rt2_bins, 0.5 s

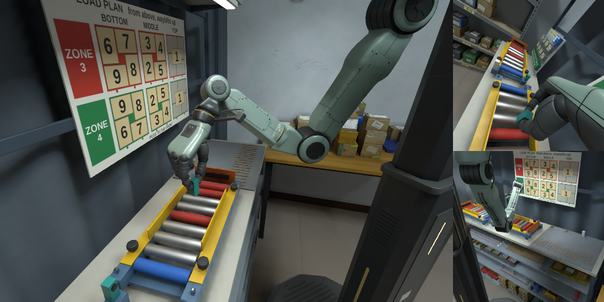R 167 541 1054, -1 -1 -100, -46 89 -1, 6, tips 19 37 148, 21 71 150, 8 54 76, -13 51 67. Base. Camera -343 676 1385, 83 -38 -41, -41 -91 2

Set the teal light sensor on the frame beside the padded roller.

0 33 170 107 126 126 177 255 129 129 128 128 128 128 128 128 128 128 128 128 128 128 128
